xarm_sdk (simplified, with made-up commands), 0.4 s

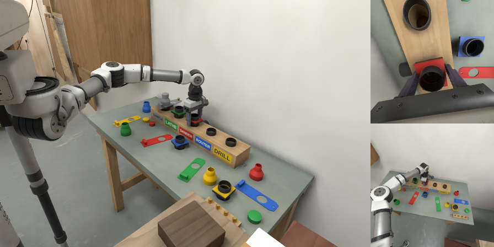R 820 257 91, 1 -1 -100, -92 -40 -1, 65. Base. Camera 416 -662 640, 32 81 -49, 94 -35 3
arm.set_servo_cartesian([820.4, 256.5, 91.0, -179.5, -0.6, -66.5])
arm.set_gripper_position(503)
base.move(0.0, 0.0, 0.0)

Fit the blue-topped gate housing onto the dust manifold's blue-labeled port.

arm.set_servo_cartesian([817.9, 254.8, 143.2, -179.5, -0.7, -64.5])
arm.set_gripper_position(619)
